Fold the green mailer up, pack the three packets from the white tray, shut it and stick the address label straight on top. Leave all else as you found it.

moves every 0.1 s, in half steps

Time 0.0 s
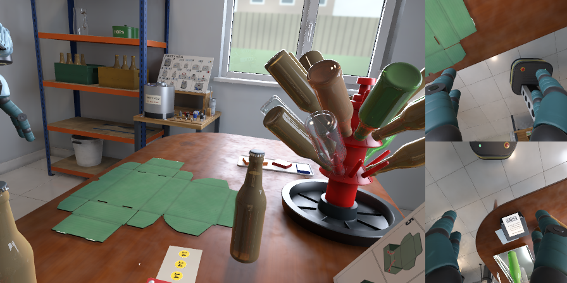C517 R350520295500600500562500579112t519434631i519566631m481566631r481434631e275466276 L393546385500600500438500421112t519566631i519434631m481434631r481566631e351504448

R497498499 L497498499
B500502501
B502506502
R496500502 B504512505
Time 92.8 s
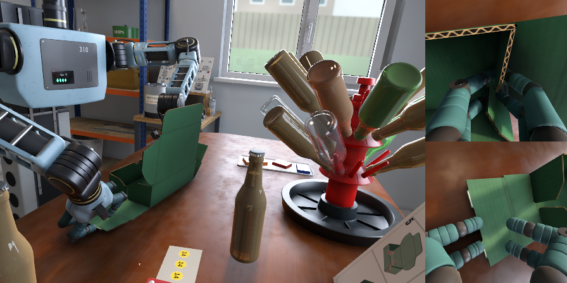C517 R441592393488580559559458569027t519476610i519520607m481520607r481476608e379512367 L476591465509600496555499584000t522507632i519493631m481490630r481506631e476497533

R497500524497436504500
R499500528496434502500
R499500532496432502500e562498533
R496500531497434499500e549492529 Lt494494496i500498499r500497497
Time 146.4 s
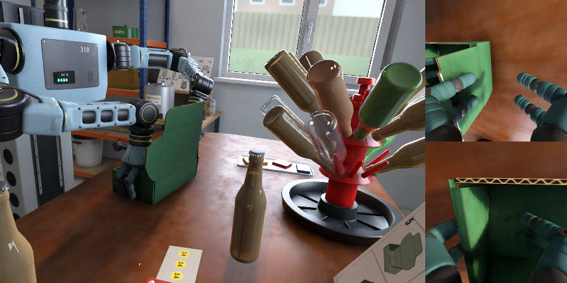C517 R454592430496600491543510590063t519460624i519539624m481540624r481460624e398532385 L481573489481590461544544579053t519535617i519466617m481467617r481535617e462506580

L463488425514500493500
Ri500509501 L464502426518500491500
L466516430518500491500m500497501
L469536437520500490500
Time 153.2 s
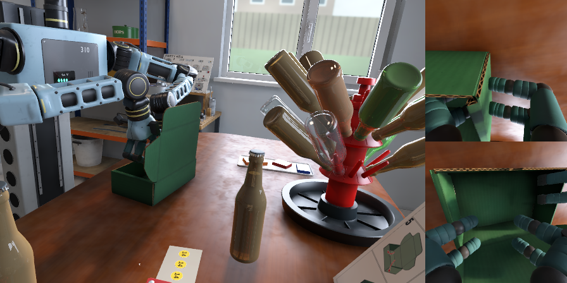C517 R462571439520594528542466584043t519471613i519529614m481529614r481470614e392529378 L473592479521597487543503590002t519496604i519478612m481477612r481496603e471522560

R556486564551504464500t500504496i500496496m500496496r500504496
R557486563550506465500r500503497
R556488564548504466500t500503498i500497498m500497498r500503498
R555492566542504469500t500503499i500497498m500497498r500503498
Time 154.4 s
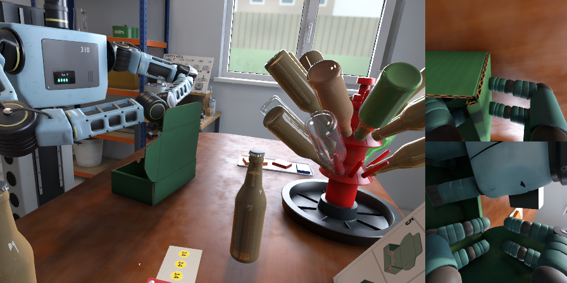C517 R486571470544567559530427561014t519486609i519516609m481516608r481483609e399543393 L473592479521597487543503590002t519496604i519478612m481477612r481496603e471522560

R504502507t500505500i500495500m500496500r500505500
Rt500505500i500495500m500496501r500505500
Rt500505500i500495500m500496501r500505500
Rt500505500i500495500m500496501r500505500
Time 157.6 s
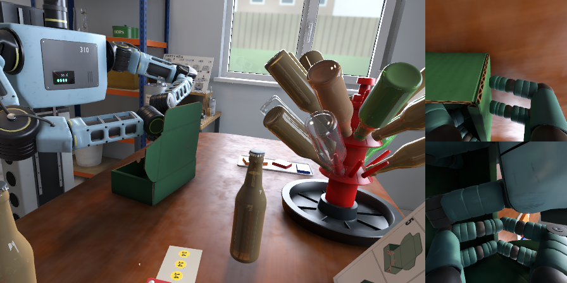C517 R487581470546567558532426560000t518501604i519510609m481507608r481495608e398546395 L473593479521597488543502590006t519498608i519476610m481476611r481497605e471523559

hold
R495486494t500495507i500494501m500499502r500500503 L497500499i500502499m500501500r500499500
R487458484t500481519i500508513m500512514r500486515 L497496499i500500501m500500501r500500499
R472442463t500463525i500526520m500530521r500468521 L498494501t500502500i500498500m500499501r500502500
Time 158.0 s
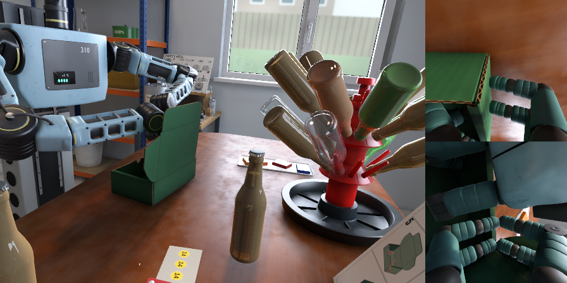C517 R486578469546568558532427560004t518493615i519512616m481510615r481490616e398545394 L473593479521597488543502590007t519498608i519475611m481475611r481498605e471523559

R453442441497500499500t500460520i500531517m500534518r500465518 L498492501t500505500i500497501m500497503r500504500
R439452430486494507500t500468510m500534511 L497490499t500516500i500492505m500487511r500517501
R432460430472488515500t500483503i500518504m500531504r500482504 L497486499501500502500t500525504i500480520m500474520r500529506
R434468442455480526500t500493501i500510502m500516502 L498462496508502511500t500533516i500471520m500465517r500541521
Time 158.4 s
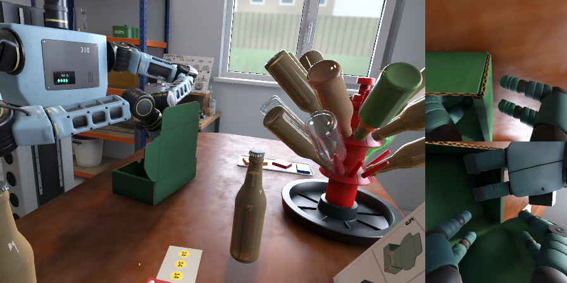C517 R476570458541574553533434568071t518455631i519542630m481549631r481458630e393541385 L473591479520597488544502590037t519517610i519463622m481459626r481516609e471522559

R439474457441476533500m500503500 L496434493514504522500t500531522i500475515m500473510r500531523
R444478470433472540500m500495500 L494410489518506531500i500487505m500488502r500519517
R448480478427472542500m500494500 L495404491518508534500i500500501m500501500r500512509
R445486486426470543500 L499420503502524526500t500505503i500506500m500505499
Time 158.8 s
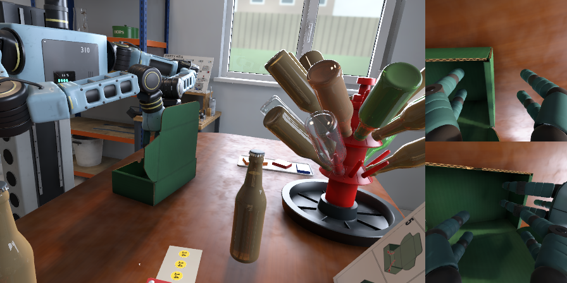C517 R467566452517595528532468589071t518454631i519541630m481547631r481454631e401529385 L472579478505600497547500588080t519543630i519446631m481446633r481543630e473518556

R452494489426472541500 L496442518482544518500t500503501i500509500m500502498
R472502485445480529500i500505501 L497468538466558509500
R488512481i500502500 L499484546459564503500m500502499
R502522478 L500488547455566501500m500505500
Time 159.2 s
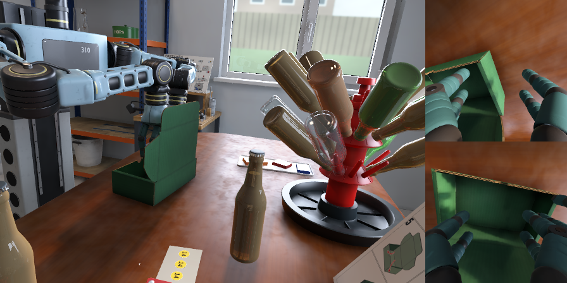C517 R463568450501600501524499597077t518454631i519546631m481546631r481454631e410522393 L472573483496598479571518568076t519545631i519454631m481447631r481546631e469515568

R510528477495498503500 L500488543455566501500m500507500
R512532476 L502490542454566499500m500507500
R513532477 L504490543453566497500
R512532480 L508492541452564494500
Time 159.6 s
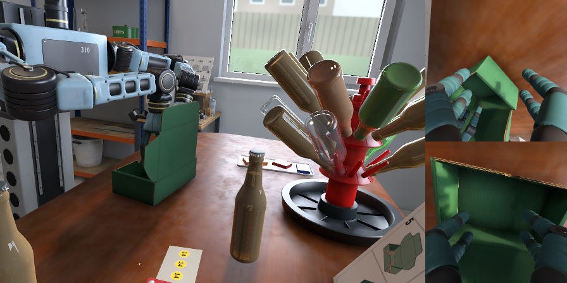C517 R465573446500600500524500597077t518454631i519546631m481546631r481454631e410523393 L472571490484590459590531531075t519546631i519454631m481453631r481546631e459513583

R510534484 L511494539451562487500
R507538487 L514496536449560484500
R502540490 L519498533447558480500
R500540496 L523498531446556478500
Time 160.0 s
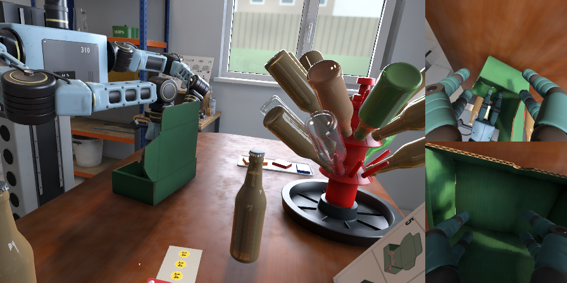C517 R467579444500600500523500597077t518454631i519546631m481546631r481454631e409525393 L474571495474577442596527491075t519546631i519454631m481454631r481546631e451511591

R498540496 L529498525444554475500
R499540498 L541500519443552473500
R497540499 L556500507446548474500
R497538499 L578500484460534480500e550528454
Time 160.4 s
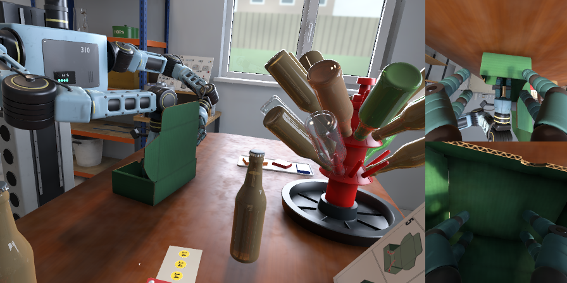C517 R467586444500600500524501597077t518454631i519546631m481546631r481454631e409528394 L482570498464561429591506459075t519546631i519454631m481454631r481546631e451512591

R497536499 L597500461476520488500
R497532499 L611498445
R497528499 L614498434
R497524499 L611498427
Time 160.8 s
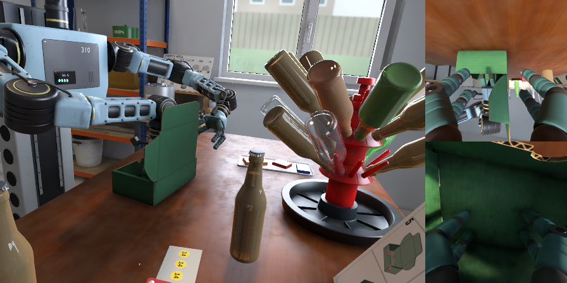C517 R467591444500600500524500597077t518454631i519546631m481546631r481454631e408530395 L500570489461556427588500453075t519546631i519454631m481454631r481546631e462518578

R497522499 L594498420
R497518499 L551498415
R497520499t500501500 L505498419
L485500440
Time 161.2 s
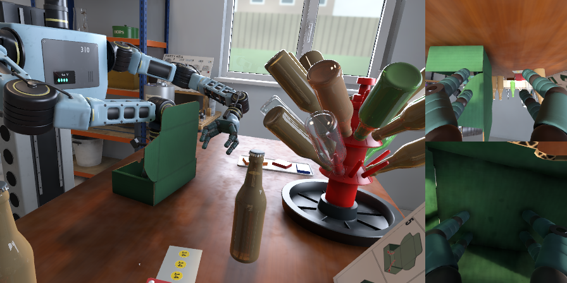C517 R467592444500600500523500597076t518453631i519546631m481546631r481454631e408531395 L507570476461557427588500453075t519546631i519454631m481454631r481546631e470522563

Ri500500501
hold
Rr500500501
hold
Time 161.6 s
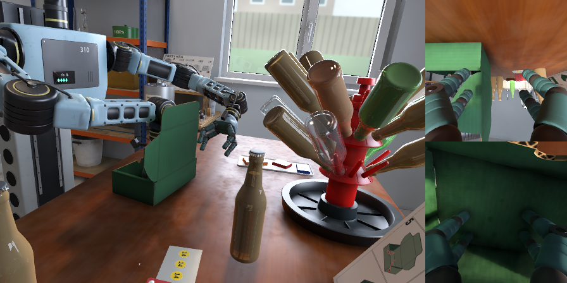C517 R467592444500600500523500597076t518453631i519546631m481546631r481454631e408531395 L506570474462557427589500454075t519546631i519454631m481454631r481546631e470522562

Ri500500501m500500501
Rt501502501 L483502498500498500500t500495494i500505495m500506494r500495495
L452504498500494500500
Rt501503501r500501501 L432508495500492500500t500494491i500506491m500506491r500494491
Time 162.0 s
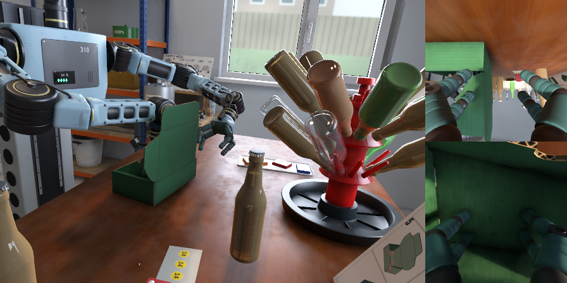C517 R467592444500600500523500597076t519453631i519546631m481545631r481454631e408531395 L502571474464557426589500455066t519541626i519458628m481459626r481542628e469522564

L432508490t500495491i500505491m500505491r500495491
L447508485t500495492i500505492m500505492r500495492
L463506481t500494493i500506493m500506493r500494493
L471504479t500493494i500507494m500507494r500493494
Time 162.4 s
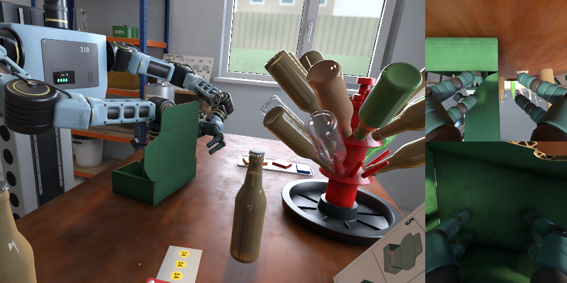C517 R467592444500600500523500597076t519454631i519546631m481546631r481454631e408531395 L494572472465557426590500457052t519534617i519465618m481466617r481535618e467522570

Rt500503500r500501500 L476504481t500493495i500507494m500507494r500493494
L481504481t500495496i500506495m500506495r500494495
L481504481t500496496i500505495m500504496r500495495
L484502479m500503497
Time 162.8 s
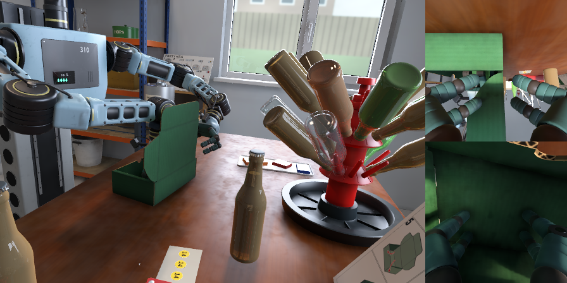C517 R467592444500600500523500597076t519454631i519546631m481546631r481454631e408531395 L491573469465557426590500457038t519527611i519472612m481473612r481528612e467522570

L486502478t500497497i500502497m500503497r500498497
L487500475t500497499i500503498m500503498r500498498
L490500472t500496499i500503498m500504499r500497498
Rm500501500 L491500469t500495500i500504499m500504500r500496499
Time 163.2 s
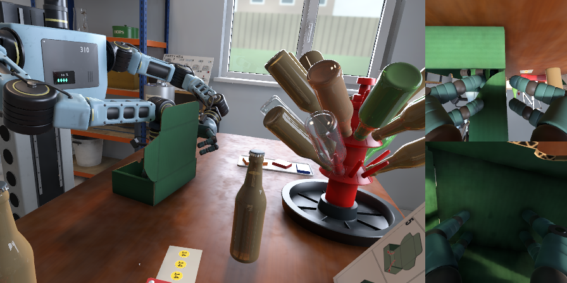C517 R467592444500600500523500597076t519454631i519546631m481546631r481454631e408531395 L489573465465557426590500457032t519523609i519475610m481476610r481525610e467523568

Rt499503501 L493502470t500495500m500504500r500496499
L495502473t500495500i500504500m500506500r500496500
L495502478t500495500i500506500m500501500r500494500
L496500479t500495500
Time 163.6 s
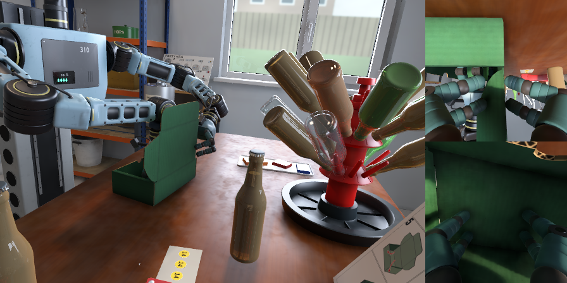C517 R467592444500600500524500597076t519454631i519546631m481546631r481454631e408531395 L488573461465557426590500457021t519517609i519480610m481480609r481520610e469523565

Rr500501500 L499500480t500495500i500505500r500495500
L499500480t500500499i500505500r500494500
L500500482t500501500i500505500
L501500484i500505500r500495500
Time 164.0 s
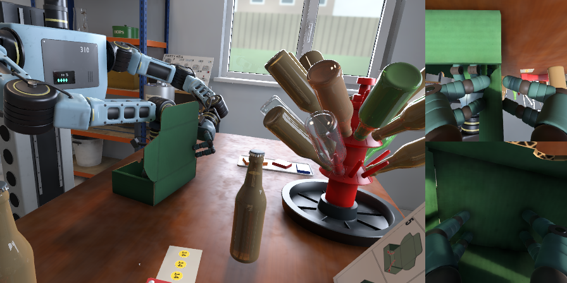C517 R467592444500600500524500597076t519454631i519546631m481546631r481454631e408531395 L487573458465557426590500457014t519516609i519486610m481478609r481514610e469524563

L504500487i500505499r500500499
L503502489i500505499
Li500505500
Lt500497498i500504497m500506497r500494497
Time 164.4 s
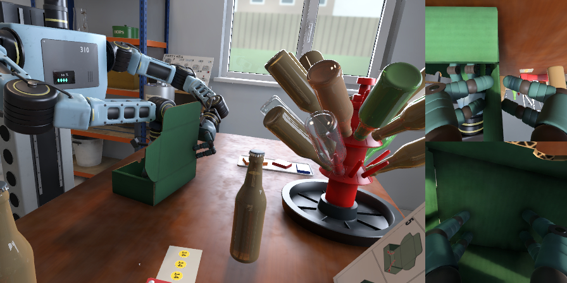C517 R467592444500600500524500597076t518454631i519546631m481546631r481454631e408531395 L488573457465557426590500457010t519516609i519490609m481478609r481514609e470524562

Lt500491494i500512491m500515491r500485491
Rm500500501 Lt500486489i500518483m500521484r500479483
Lt500488490i500518481m500518484r500481482
Rt500503500 Lt500490494i500518483m500513491r500483486
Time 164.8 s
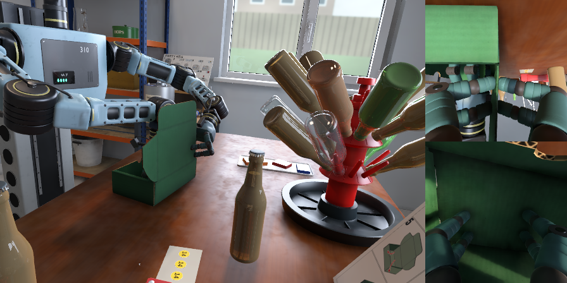C517 R467592444500600500524500597076t518454631i519546631m481546631r481455631e408531395 L488573456465557426590500457000t519508604i519493606m481490603r481506605e470524562

Li500518484m500512493
hold
Lt500492494i500518483m500512492
Rm500499500 Li500518481m500513490r500484484
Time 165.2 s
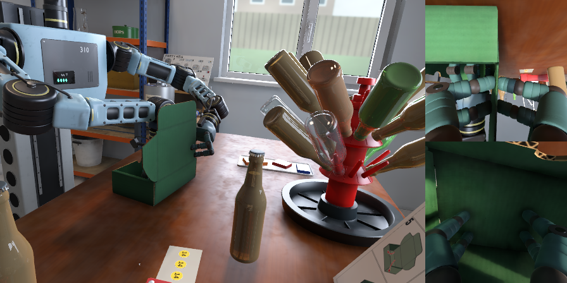C517 R467592444500600500524500597076t519454631i519546631m481546631r481455631e408531395 L488573457465557426590500457000t519507605i519493608m481489604r481506607e470524562

hold
Rr500500501 Lt500494495i500515487m500510493r500487489
L501498502t500498499i500506496m500503498r500495497
Ri500499501 L502498504t500501500i500499500m500499500r500501500
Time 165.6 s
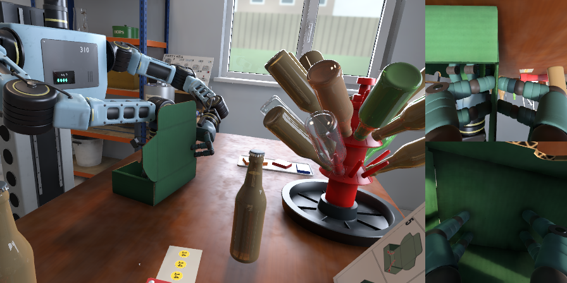C517 R467592444500600500524500597076t519454631i519546631m481546631r481454631e408531395 L488573457465557426590500457000t519508606i519493608m481489605r481507607e470524562

L501498506t500503500i500497500m500497500r500503500
L501498506t500505499i500495499m500495499r500505499
L501498506t500517503i500482501m500485506r500519501
L503496510t500531513i500467512m500466522r500536512
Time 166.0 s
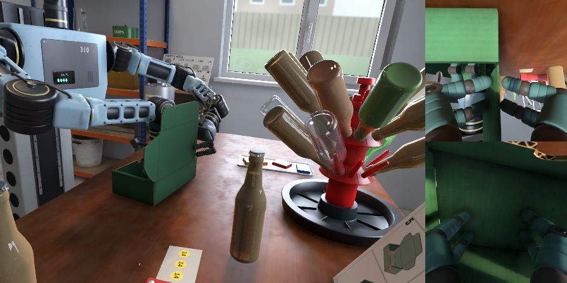C517 R467592444500600500524500597075t519455631i519546631m481546631r481454631e408531395 L488573458465557426590500457019t519518608i519483609m481480608r481517609e470524563

L508492528t500531523i500469522m500455525r500539522
L513490547t500521520i500480519m500464519r500522519e490482532
L509488565i500490512m500483508r500509512
R496514497i500499500 L502486573t500503505i500495505m500505502r500500505
